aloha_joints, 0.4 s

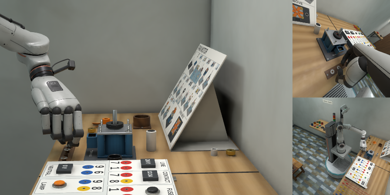R joints -44 -11 130 -64 83 88, 412 156 23, 0 0 -100, 64 -77 0, 10, tips 24 44 155, 25 89 157, 9 62 105, -14 57 94, -30 55 84. Torso joints 302. Base. Camera 672 -1046 390, -4 98 -19, 100 4 0
[-0.776, -0.194, 2.268, -1.110, 1.444, 1.536, 0.07, 0.024, 0.044, 0.155, 0.025, 0.089, 0.157, 0.009, 0.062, 0.105, -0.014, 0.057, 0.094, -0.030, 0.055, 0.084, 0.302, 0.000, 0.000, 0.000]

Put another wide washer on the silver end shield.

[-0.773, -0.179, 2.290, -1.099, 1.398, 1.568, 0.07, 0.024, 0.044, 0.155, 0.025, 0.089, 0.157, 0.009, 0.062, 0.105, -0.014, 0.058, 0.093, -0.030, 0.055, 0.084, 0.302, 0.000, 0.000, 0.000]
